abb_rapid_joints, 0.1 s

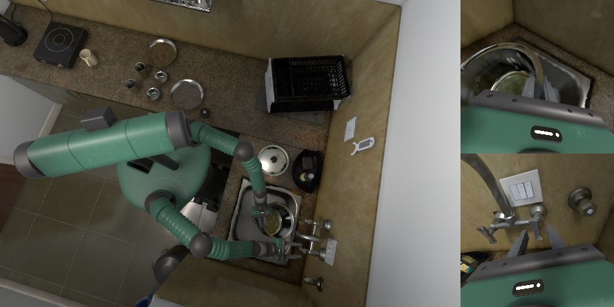R joints 14 59 16 82 148 30 8, 810 -161 251, 91 26 -32, 27 -96 0, 46. L joints -3 67 22 87 107 20 23, 621 -128 102, 40 -67 -63, -87 -50 -1, 15. Torso joints 757. Base. Camera 396 -47 1445, -9 19 -98, 93 37 -1
T_ROB_R: MoveAbsJ [13.9,59.0,15.8,82.1,148.1,30.0,8.0], vmax, fine, tool0;
T_ROB_R: g_MoveTo 46.0;
T_ROB_L: MoveAbsJ [-2.7,66.6,21.8,87.1,107.3,20.1,22.7], vmax, fine, tool0;
T_ROB_L: g_MoveTo 14.5;
Set_torso [756.9];
Set_base [0.0,0.0,0.0];

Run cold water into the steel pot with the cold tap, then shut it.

T_ROB_R: MoveAbsJ [12.8,63.0,16.1,75.4,147.0,28.3,9.1], vmax, fine, tool0;
T_ROB_R: g_MoveTo 44.1;
T_ROB_L: MoveAbsJ [-3.2,70.3,23.7,81.3,99.6,19.0,30.6], vmax, fine, tool0;
T_ROB_L: g_MoveTo 0.1;
Set_base [0.1,0.0,0.0];
